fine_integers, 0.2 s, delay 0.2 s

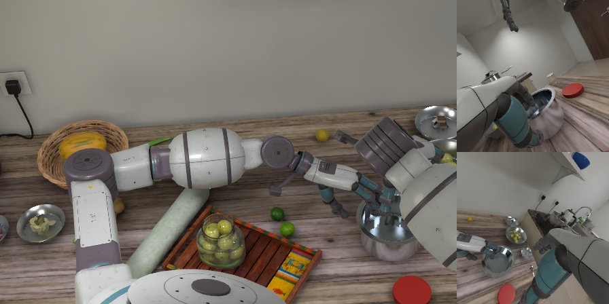R 711 9 362, 0 0 -100, 100 0 0, 119, tips 21 -14 152, 30 130 154, 6 130 155. L 784 181 94, 21 -40 -89, -45 77 -45, 60, tips 21 -18 153, 30 -98 155, 6 -99 155. Camera -201 -544 1543, 45 54 -71, 70 -71 -10
71112,938,36237,22203,22219,2,11900,2126,-1355,15192,2996,12955,15362,572,13023,15453,78382,18105,9432,-7599,28604,-6920,6010,2142,-1783,15336,2969,-9802,15483,611,-9865,15457

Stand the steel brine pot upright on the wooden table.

71090,947,36259,22197,22215,-6,11900,2125,-1353,15192,2996,12954,15362,572,13023,15453,77083,20310,17184,-7606,28622,-6922,5977,2159,-1758,15327,2972,-9780,15482,612,-9883,15477
